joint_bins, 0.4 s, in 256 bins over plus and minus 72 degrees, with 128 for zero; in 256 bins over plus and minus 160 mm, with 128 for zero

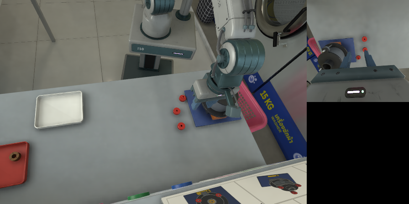R joints -23 27 -10 84 5 70 -3, 580 155 978, -1 1 -100, 27 -96 -1, 40. Torso joints 416. Camera 844 -38 1463, -46 7 -88, -6 99 11

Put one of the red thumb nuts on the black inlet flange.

134 138 129 134 130 111 121 93 128
